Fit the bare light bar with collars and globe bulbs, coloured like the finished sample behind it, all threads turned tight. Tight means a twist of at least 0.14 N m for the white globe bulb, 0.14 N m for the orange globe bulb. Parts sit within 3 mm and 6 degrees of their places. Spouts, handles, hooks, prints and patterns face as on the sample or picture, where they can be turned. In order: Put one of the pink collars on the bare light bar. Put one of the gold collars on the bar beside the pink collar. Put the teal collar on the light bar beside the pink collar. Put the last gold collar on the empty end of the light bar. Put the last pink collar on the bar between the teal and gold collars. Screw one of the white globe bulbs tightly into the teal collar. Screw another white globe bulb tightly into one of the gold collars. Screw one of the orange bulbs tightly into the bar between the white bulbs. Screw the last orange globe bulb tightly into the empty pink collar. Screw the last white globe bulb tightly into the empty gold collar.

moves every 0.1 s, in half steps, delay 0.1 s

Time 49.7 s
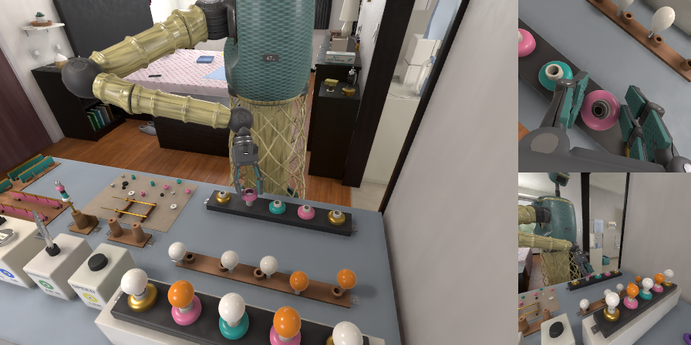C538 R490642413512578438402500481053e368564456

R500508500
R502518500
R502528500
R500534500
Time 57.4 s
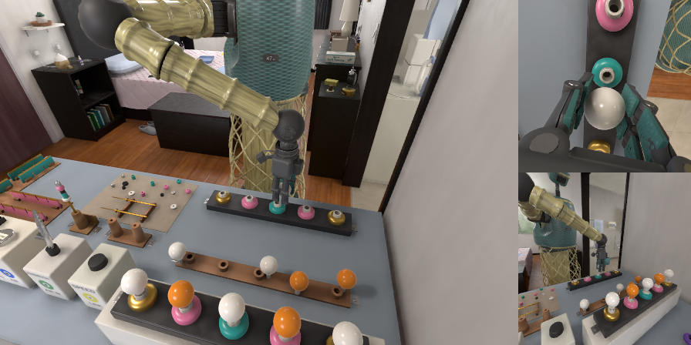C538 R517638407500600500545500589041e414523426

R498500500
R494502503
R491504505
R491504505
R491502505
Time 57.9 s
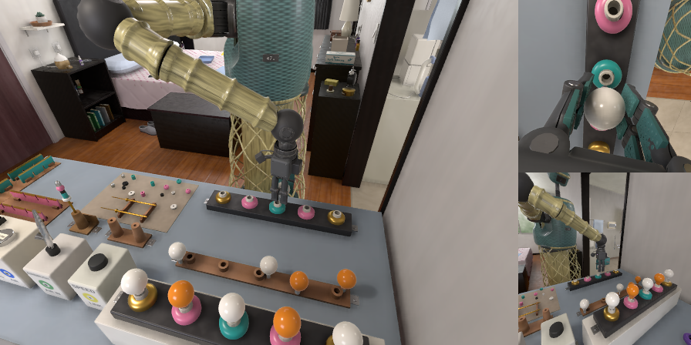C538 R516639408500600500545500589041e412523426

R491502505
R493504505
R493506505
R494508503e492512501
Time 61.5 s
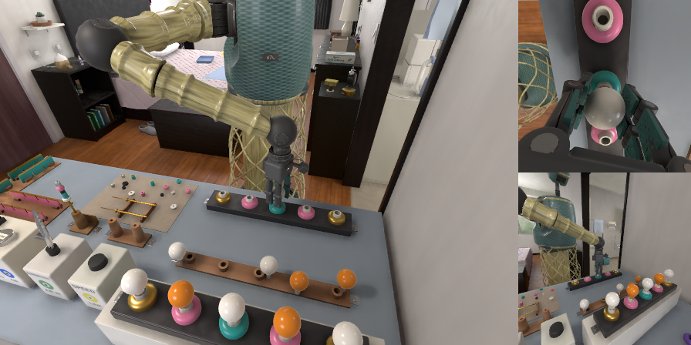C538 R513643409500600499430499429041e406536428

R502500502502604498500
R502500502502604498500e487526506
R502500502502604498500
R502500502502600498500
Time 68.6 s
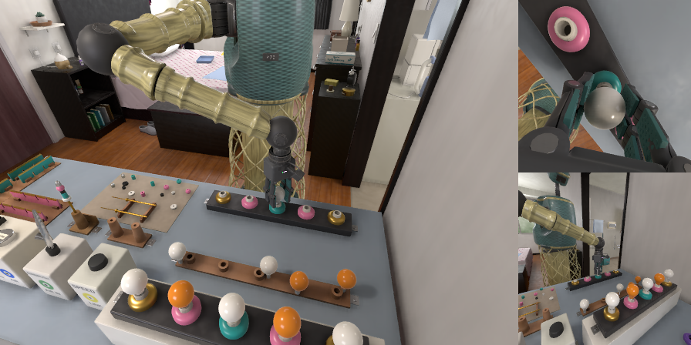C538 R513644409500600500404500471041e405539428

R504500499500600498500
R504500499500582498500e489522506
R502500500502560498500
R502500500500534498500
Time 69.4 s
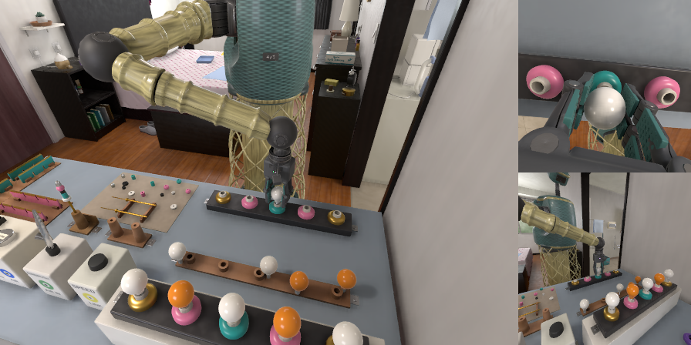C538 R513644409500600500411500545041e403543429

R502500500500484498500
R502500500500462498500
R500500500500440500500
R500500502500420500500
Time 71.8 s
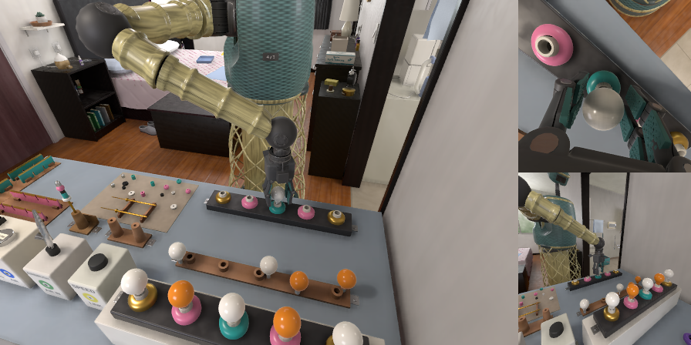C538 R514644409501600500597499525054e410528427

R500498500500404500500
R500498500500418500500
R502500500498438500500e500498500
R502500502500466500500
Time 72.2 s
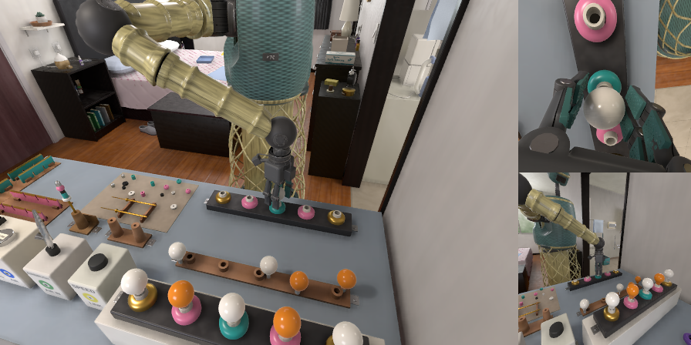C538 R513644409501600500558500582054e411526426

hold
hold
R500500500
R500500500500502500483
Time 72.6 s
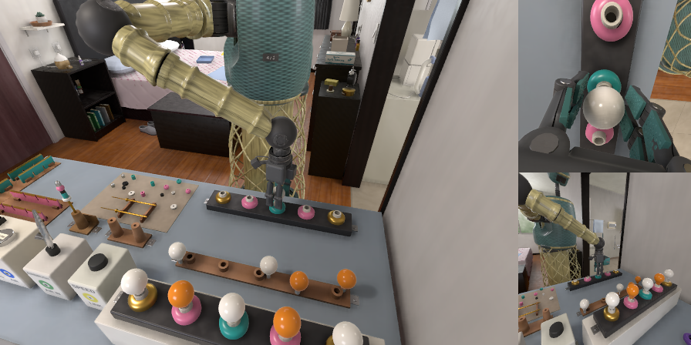C538 R514644409501600500545500589054e411526426

R500500500500506500500
R500500500500514500500
R500500502500536500500
R500500502500560500500
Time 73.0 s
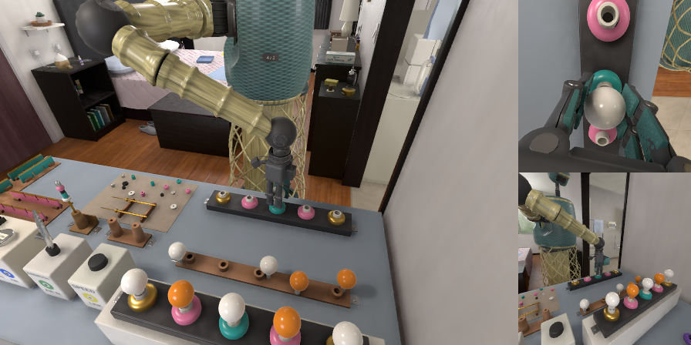C538 R513644409501600500552500585041e411526427

R500500502500582500495e496510501
R500500502500596500500
R502500502502600500500
R502500502502600500500e498510500
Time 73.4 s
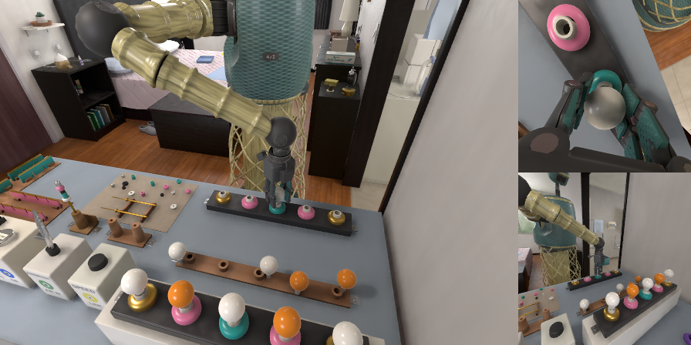C538 R513644409500600499596500529041e410528427

R503500504502602500500
R503500504502602500500e492516503
R503500504502602500500
R503500504502602500500
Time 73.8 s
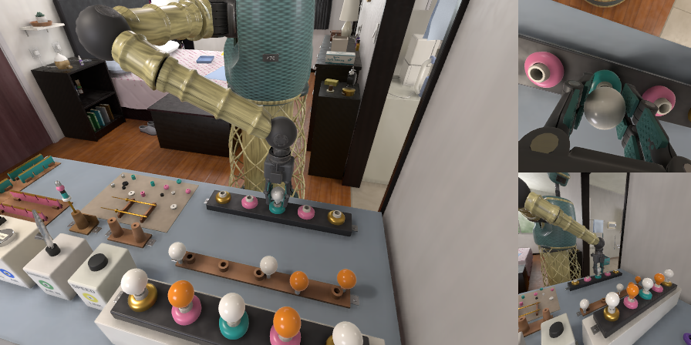C538 R513644409500600499593500464041e409529427

R502500502502602500500e492514501
R502500502502602500500
R502500502502602500500
R504500501502602500500
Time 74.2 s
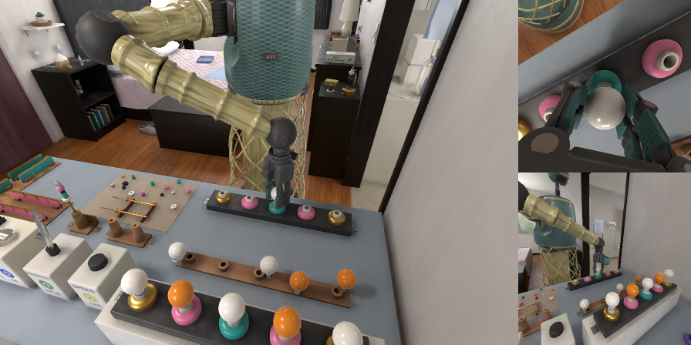C538 R513645409500600500542500409041e408532427

R504500501502602498500e490520503
R504500501502602498500
R504500501502602500500e494520501
R504500501502600500500
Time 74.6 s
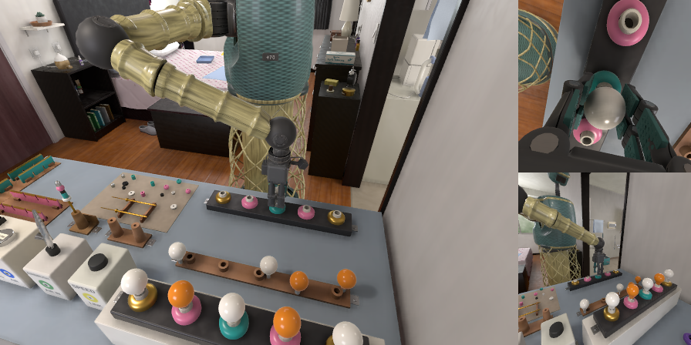C538 R513645409500600499468499405041e407535428

R504500501502602498500
R504500501502602498500
R504500499502602498500e489526506
R504500499502602498500
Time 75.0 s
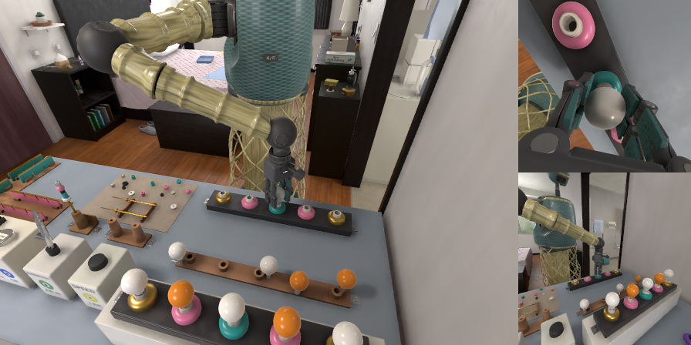C538 R513645409499600499412499453041e406537428

R504500499502602498500
R504500499502598498500
R504500499502582498500
R502500500499562496500e489520506
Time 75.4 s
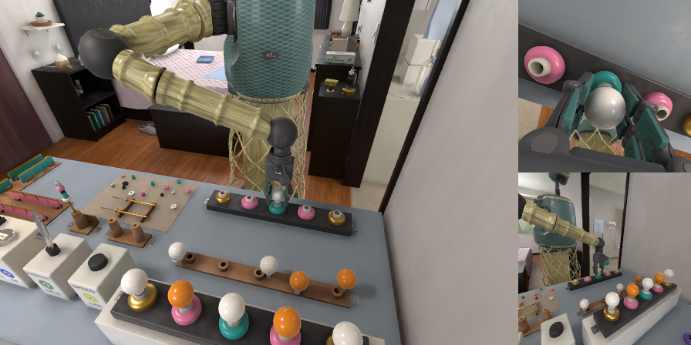C538 R513645409499600500405499531041e404542429

R502500500500534498500
hold
hold
R502500500500500498500
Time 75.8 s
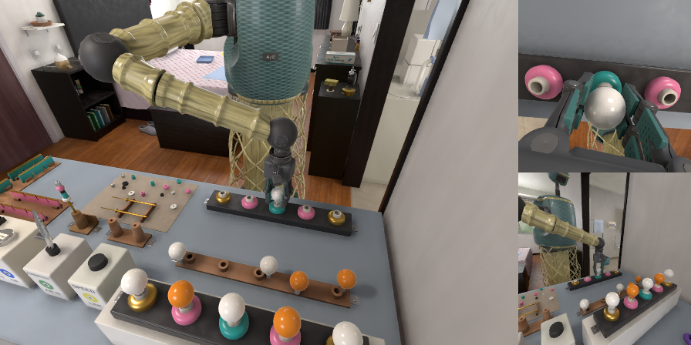C538 R513645409499600500411499545041e404543429

R502500500500500498513
R502500500500494498500
R502500500500484498500
R502500500500464498500
R500500500500440498500
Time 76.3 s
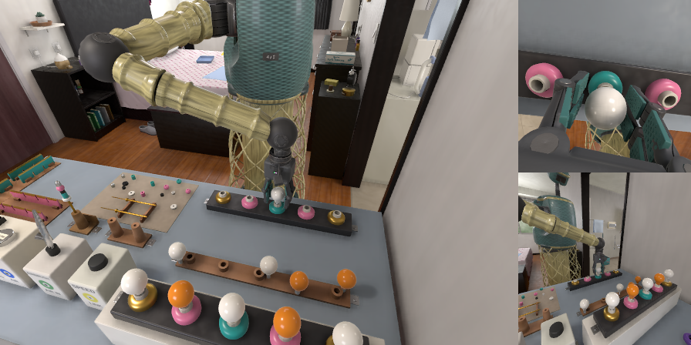C538 R513645409500600500408500540054e404543429

R500500500500418500500
R500498502500406500500e506486497
R502498500498400500500
R500500500498398500500
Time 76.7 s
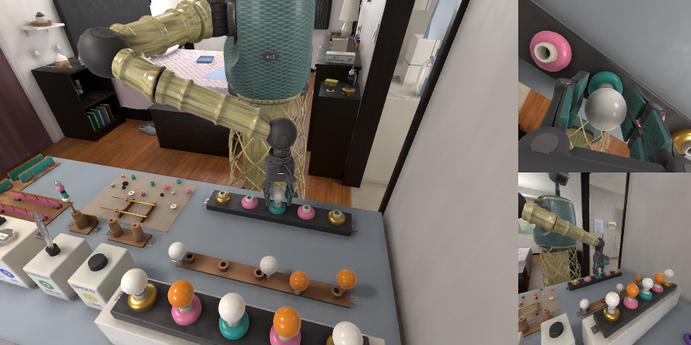C538 R514645409500600500401500484054e405540429

R500500500500398500500e506486497
R500500500500400500500
R500500500500400500500
R500498500500400500500e504490497
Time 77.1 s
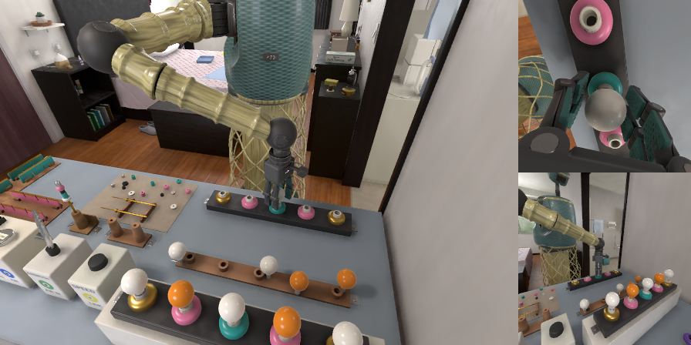C538 R514645409500600500440500420054e406537428

R500498502498398500500
R500500502498398500500
R500500500500400500500e510486497
R502500500500400500500
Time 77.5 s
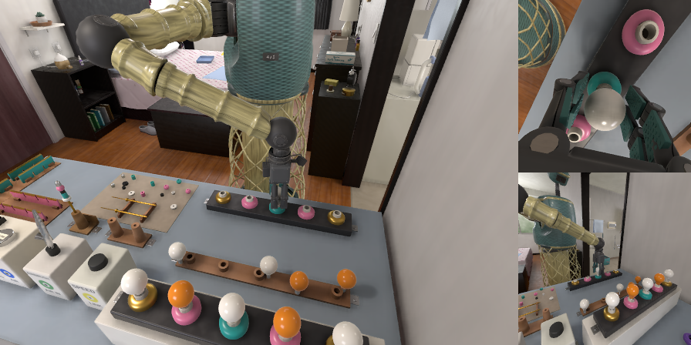C538 R513645409500600499511499401054e407534427

R502500500498400500500e506490499
R500500502498398500500
R500498500500398500500
R500496498500398500500e504488499
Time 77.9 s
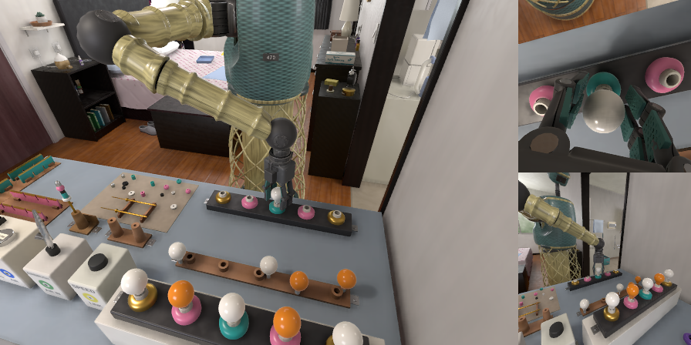C538 R514645409501600499577499436054e408531427

R500500502500400502500
R500500502498400502500
R502500500498398500500
R500500500500398500500e502494498
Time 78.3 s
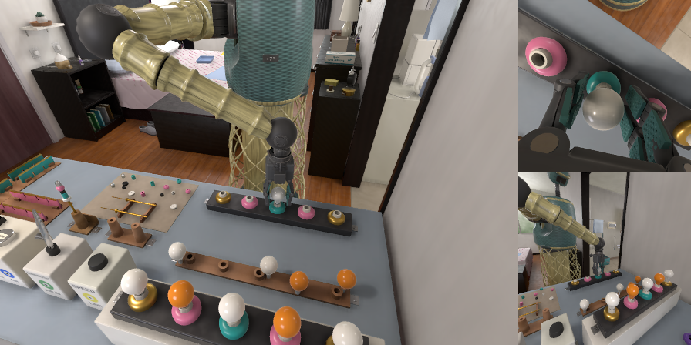C538 R514645409500600500600500506054e410528427

R500498500500400500500
R500500500500402500500
R500504502500418500500e506498499
R502498500498440500500
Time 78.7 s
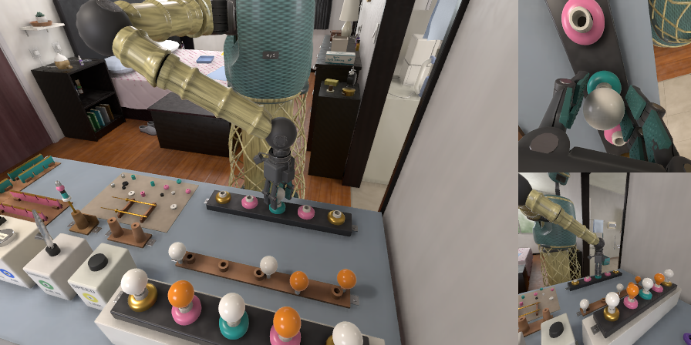C538 R513645409500600500568500573054e411526426

R500498500498466500500
R500498500500488500500
hold
hold
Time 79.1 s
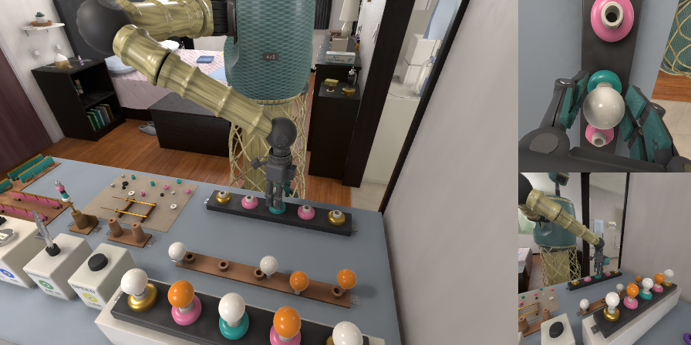C538 R513645409500600500544500590054e412526426

R500500500500506500483
R500498500500516500500
R500498500500538500500
R502500502500560500500e498506500
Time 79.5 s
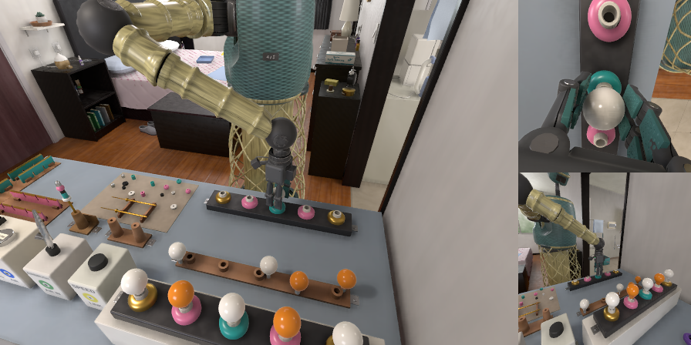C538 R513645409500600500549500587041e411526426

R502500502500582500500
R502500502500598500495e494514501
R502500502502604500500
R502500502502604500500
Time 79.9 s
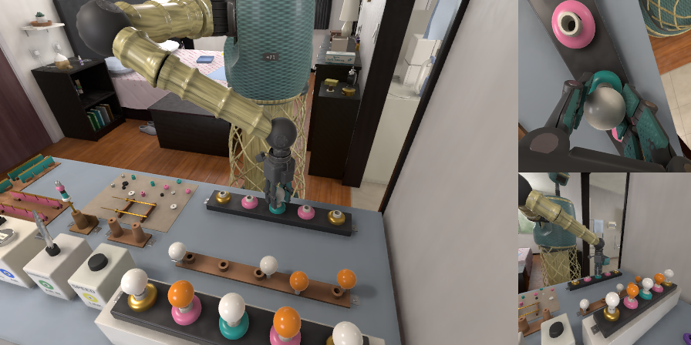C538 R513645409500600500589500546041e411528426

R502500502502604500500e496510501
R502500502502604500500
R502500502502604498500e488516504
R502500502500604498500
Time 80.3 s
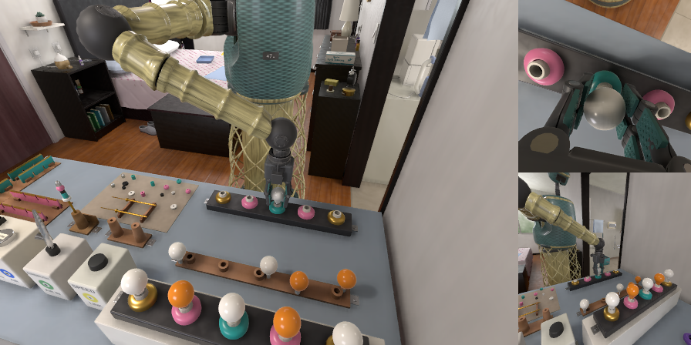C538 R513645409500600500595500470041e410529427

R502500502502604500500e490520503
R502500502502604498500
R502500502500604498500
R502500502502606500500e494514501
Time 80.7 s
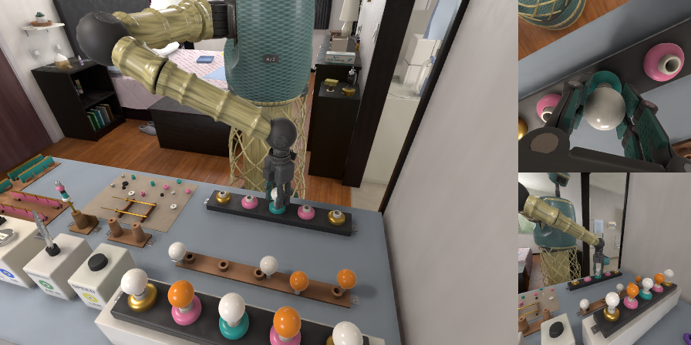C538 R513645409500600500537500407041e408533427

R504500501502606500500
R504500501502604498500
R502500502502604498500e492518503
R502500502502604500500
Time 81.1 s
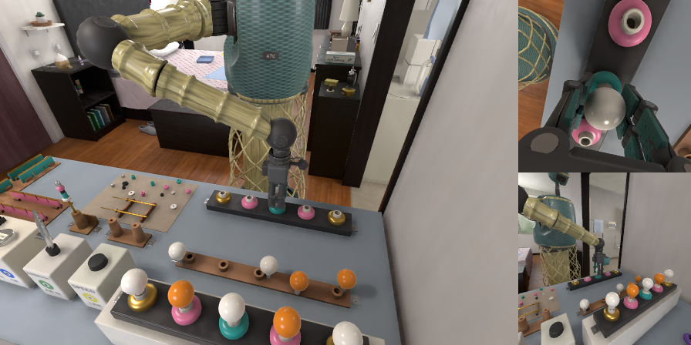C538 R513645409500600499470499405041e407535428

R502500502502604498500
R504500501502604498500e487526506
R504500501502604498500
R502500502502604498500
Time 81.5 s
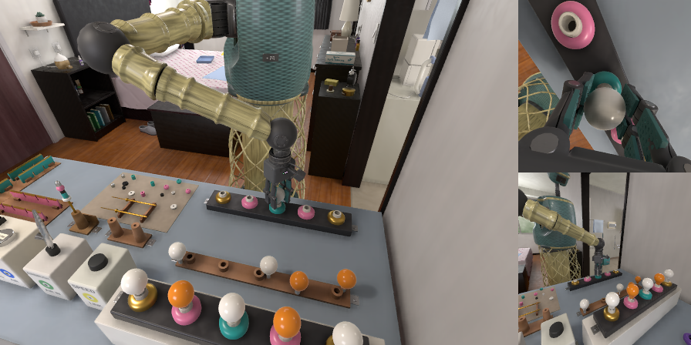C538 R513645409499600499411499454041e406539428

R502500502502604498500
R502500502502592498500e489524506
R502500500500578498500
R502500500500562498500
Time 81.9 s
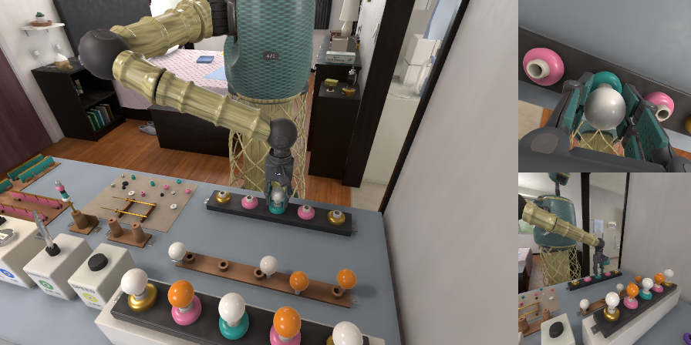C538 R513645409499600500404499526041e404543429

R504500499500546498500
R502500500500526498500
hold
R500500500500500500500
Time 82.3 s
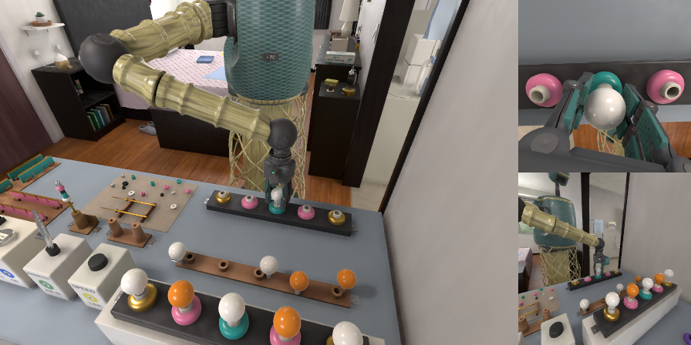C538 R513646409499600500417499556041e404544429

hold
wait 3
R502500500500510500500
R502500500500518500500
hold
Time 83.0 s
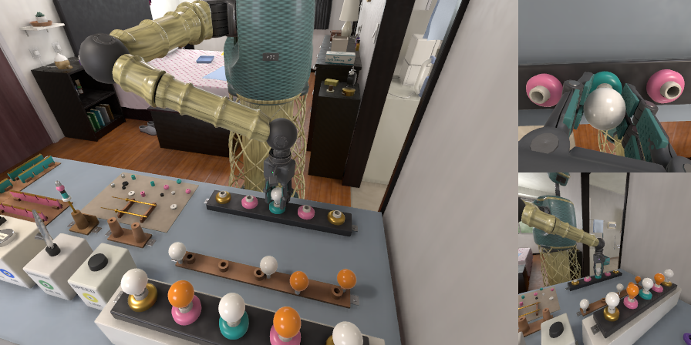C538 R513646409500600500418499557041e404544429

R502500500500512500500
hold
hold
R500500500500506500531
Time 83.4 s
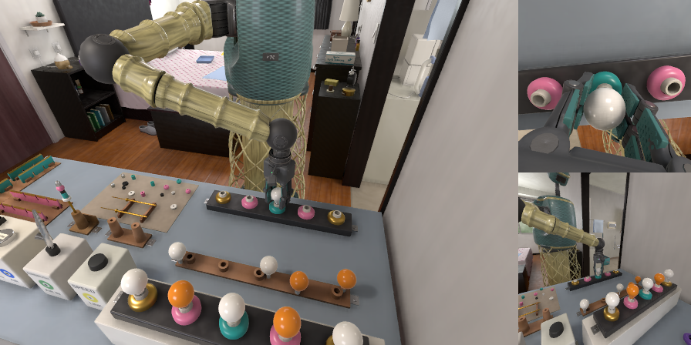C538 R513646409500600500421500561041e403544429

hold
hold
hold
hold
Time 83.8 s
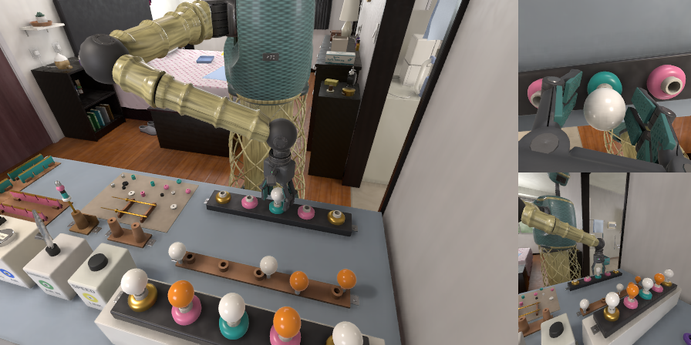C538 R513646409500600500422500563072e403545429

hold
R502494500500498500500
R502476500500496500500
R500456500500490500500
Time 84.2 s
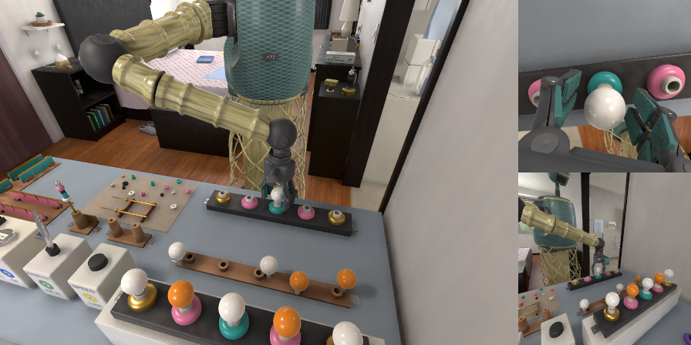C538 R513645409500600500422500562072e403544429

R499442496500470500500
R498442488500448500500
R495452464500432500500e494472501
R491464443500424500500
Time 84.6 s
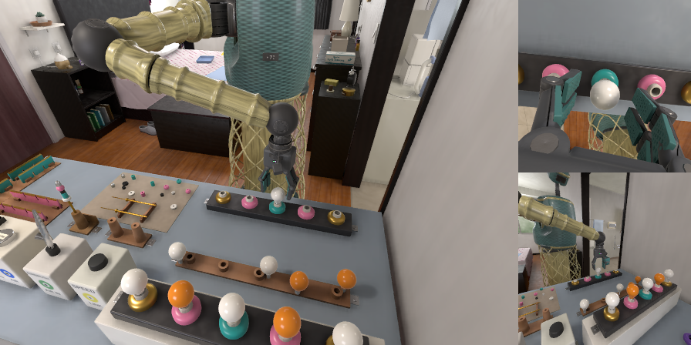C538 R513633407500600500408500538072e402537430

R489478429500420500500
R488490423500416500500
R488498423498416500500e508500497
R488498421498416500500e513508494
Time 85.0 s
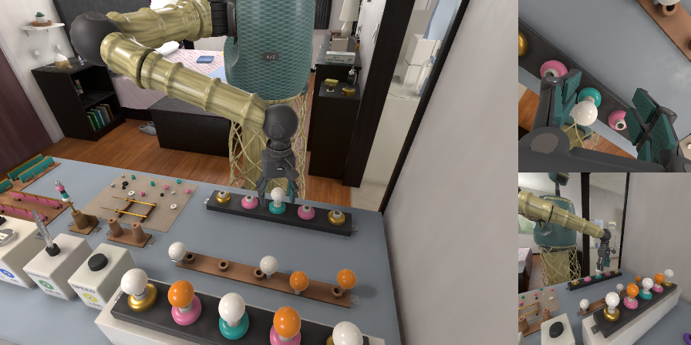C538 R510629389500600500404500470072e403533429

R488498421498416500500
R490498421498416500500
R491504425500416500500
R488500423498418500500
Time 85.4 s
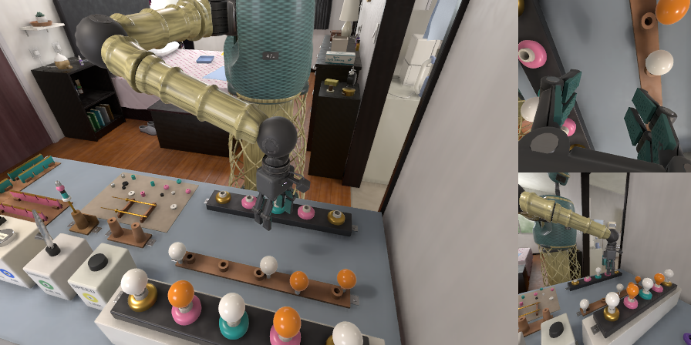C538 R508629374500600500434500425072e406534428

R486504423498418500500e521516491
R489508425498418500500
R490514433498426500500
R494520444498438500500
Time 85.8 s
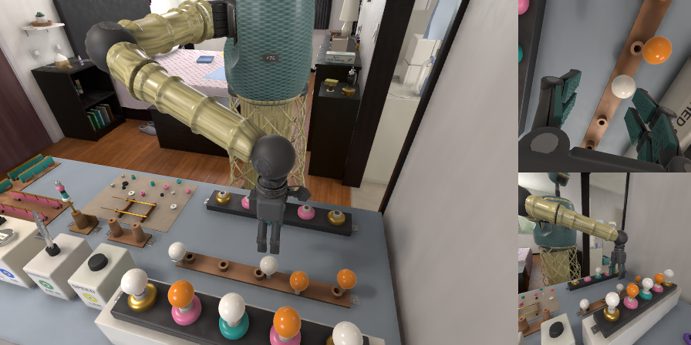C538 R505630357500600500489500401072e412537426

R497534466498456500500
R497540482498476500500
R499530492498490500500
hold
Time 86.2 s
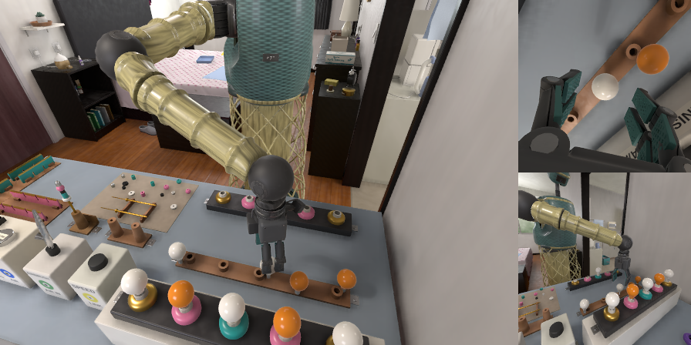C538 R504637350500600500517500401072e417542424

R502502502
R503500504500500500500
R500500502
R500514500
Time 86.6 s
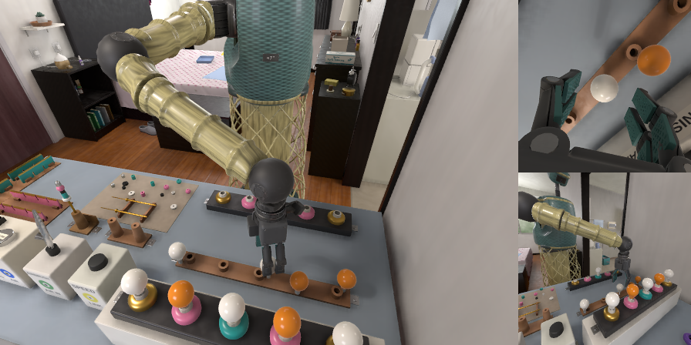C538 R504638350500600500518500402072e417543424

R500532502
R503550504
R502556500
R500550500
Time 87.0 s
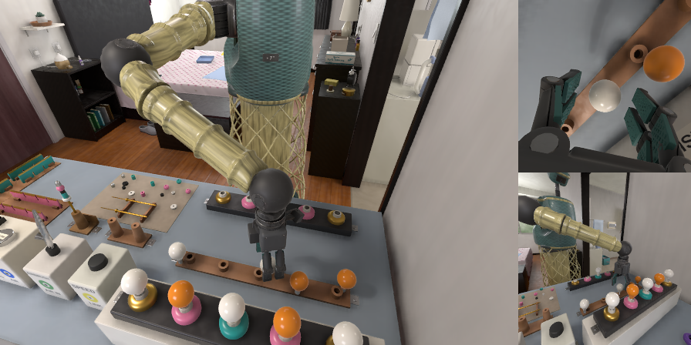C538 R504646351500600500518500402072e418546424

R500536502
R500518500
hold
hold
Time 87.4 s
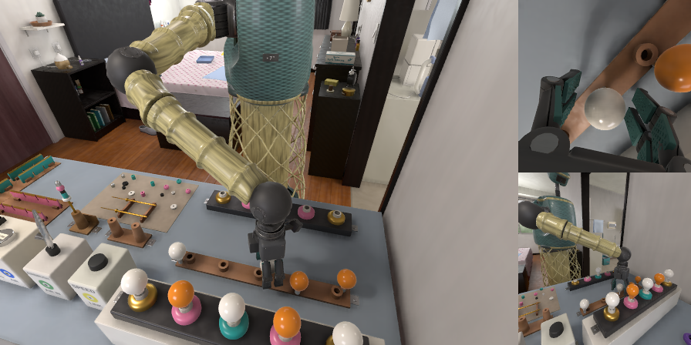C538 R504652351500600500518500402072e420551424

R502500502500500500465
hold
hold
hold
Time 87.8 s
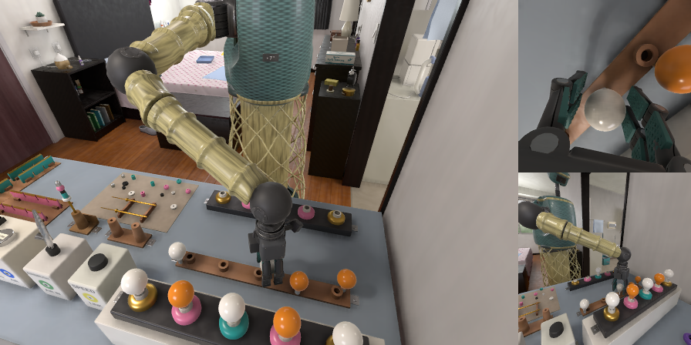C538 R504652351500600500518500402046e420551424

R500500500
hold
R500498500500500500495
R500486500
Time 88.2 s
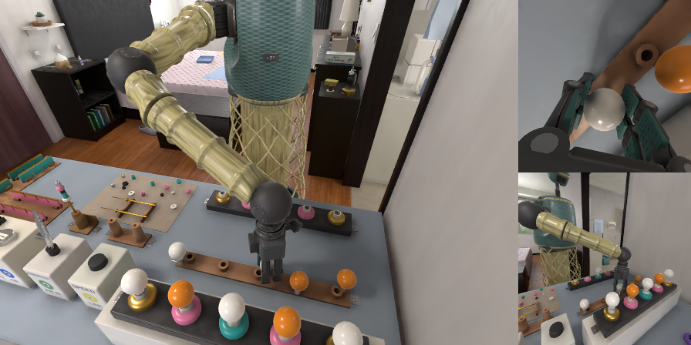C538 R504652351500600500518500402041e420551424

R500468500
R509460507500494500500
R520464515500488500500e496488501
R534474525500470500500
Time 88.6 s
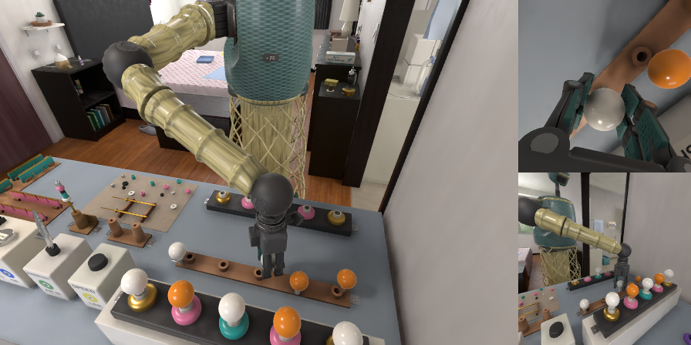C538 R505646352500600500521500402041e419547424

R546484536500448500500
R560486546500426500500
R571488552500410500500
R575490555500402500500
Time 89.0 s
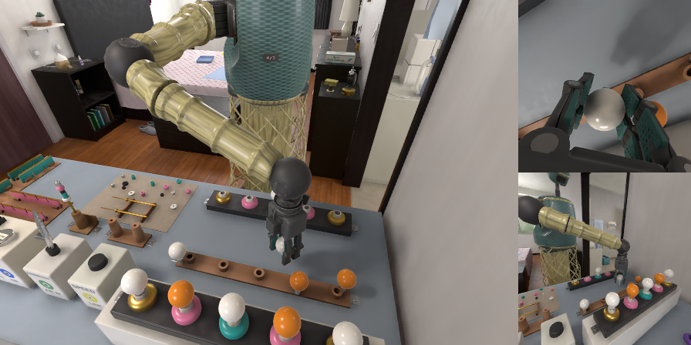C538 R516642360500600500561500420041e421546423

R575490555500402500500
R575490557500402500500
R575492557500402500500e541500492
R578492559500400500500e547504491
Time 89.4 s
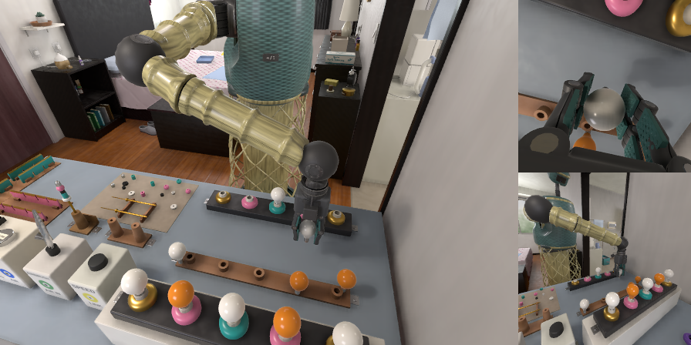C538 R533640372500600500598500482041e429543421

R575492557500400500500e551500490
R575492555500402500500e551496492
R575492555500402500500e552498494
R569494552500412500500
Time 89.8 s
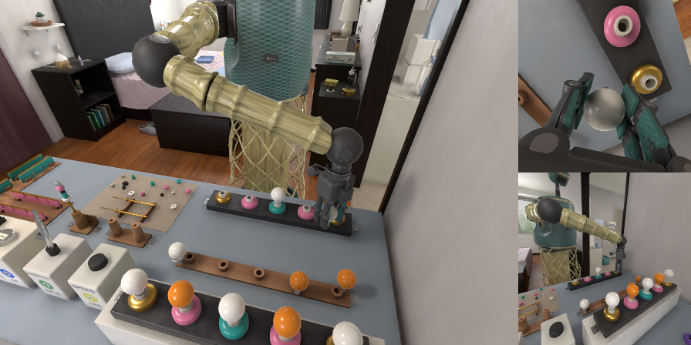C538 R549639384500600500584500554041e439543419

R560498546500428500500
R548496535500450500500
R536500527500474500500
R523502519500490500500
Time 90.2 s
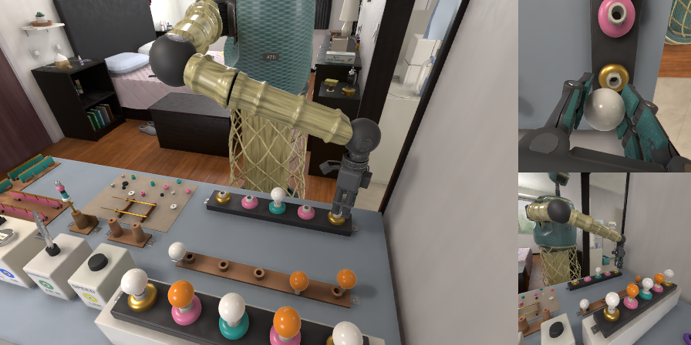C538 R561638393500600500550500587041e449543419

hold
hold
hold
hold
